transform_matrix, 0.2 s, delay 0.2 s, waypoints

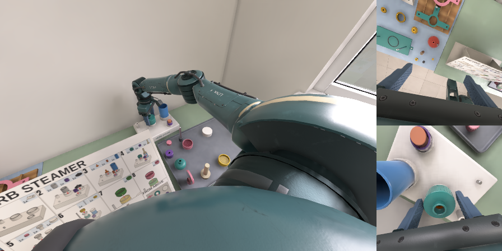R 630 -259 84, 1 1 -100, -63 77 0, 68. L 437 367 434, 0 0 -100, 0 -100 0, 110. Base. Head -43 46. Camera 88 -55 576, 51 -48 -72, -68 -73 0
right matrix: -0.774 -0.633 0.008 0.630 -0.633 0.774 0.008 -0.259 -0.011 0.001 -1.000 0.084; gripper: 0.068
left matrix: 1.000 0.001 0.001 0.437 0.001 -1.000 0.000 0.367 0.001 0.000 -1.000 0.434; gripper: 0.110
base: 0.000 0.000 0.000
head: -0.749 0.798

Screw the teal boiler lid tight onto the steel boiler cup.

right matrix: -0.063 -0.998 0.011 0.629 -0.998 0.063 0.014 -0.258 -0.015 -0.010 -1.000 0.082
left matrix: 1.000 0.001 0.001 0.438 0.001 -1.000 0.000 0.367 0.001 0.000 -1.000 0.435
head: -0.744 0.797
